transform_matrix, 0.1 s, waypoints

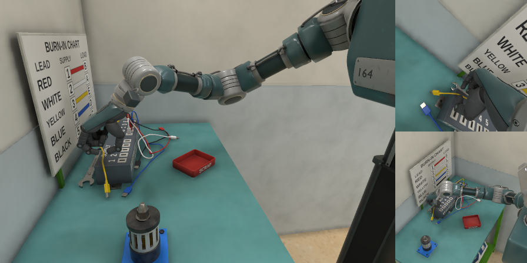R 654 -163 912, 0 -2 -100, 100 4 0, 7, tips 17 31 107, 18 63 108, 7 44 74, -10 41 66, -22 39 60. Base. Camera 516 367 1194, -17 -91 -39, -98 17 4
matrix: -0.035 0.999 -0.002 0.654 0.999 0.035 -0.022 -0.163 -0.022 -0.002 -1.000 0.912; gripper: 0.007; thumb: 0.017 0.031 0.107; index: 0.018 0.063 0.108; middle: 0.007 0.044 0.074; ring: -0.010 0.041 0.066; little: -0.022 0.039 0.060
base: 0.000 0.000 0.000

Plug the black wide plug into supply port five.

matrix: 0.000 1.000 0.000 0.654 1.000 0.000 -0.009 -0.165 -0.009 0.000 -1.000 0.916; gripper: 0.010; thumb: 0.017 0.028 0.107; index: 0.018 0.066 0.108; ring: -0.010 0.041 0.065; little: -0.021 0.039 0.060
base: 0.000 0.000 0.001
